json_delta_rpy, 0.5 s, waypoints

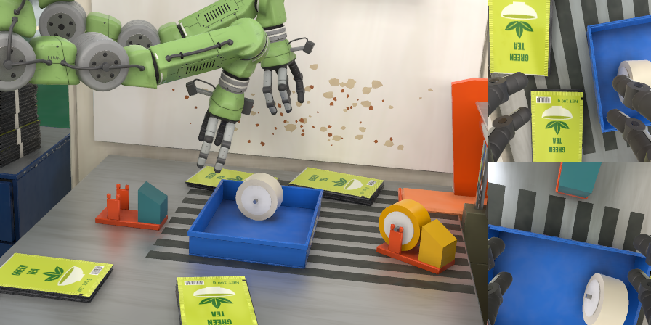R 423 -2 186, -26 13 -96, 4 99 12, 116, tips 19 -66 147, 18 66 147, -18 66 147, -18 -66 147. L 608 197 241, 24 -9 -97, -43 -90 -2, 75, tips 18 46 146, 18 -45 146, -18 -45 146, -18 45 146. Camera 351 -1641 721, 8 94 -32, 100 -7 4

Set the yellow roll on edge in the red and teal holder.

{"right": {"position": {"x": 153.5, "y": -44.9, "z": 45.8}, "rotation": {"roll": -15.9, "pitch": -21.0, "yaw": 26.2}, "thumb": {"thumb_x": 0.0, "thumb_y": -0.3, "thumb_z": 0.0}, "index": {"index_x": 0.0, "index_y": -0.2, "index_z": -0.1}, "middle": {"middle_x": 0.0, "middle_y": 0.3, "middle_z": -0.1}, "ring": {"ring_x": 0.0, "ring_y": 0.3, "ring_z": -0.1}}, "left": {"position": {"x": -0.1, "y": -0.2, "z": 0.0}, "thumb": {"thumb_x": 0.0, "thumb_y": 0.2, "thumb_z": 0.0}, "index": {"index_x": 0.0, "index_y": -0.3, "index_z": 0.0}, "middle": {"middle_x": 0.0, "middle_y": -0.3, "middle_z": 0.0}, "ring": {"ring_x": 0.0, "ring_y": 0.9, "ring_z": -0.1}}}
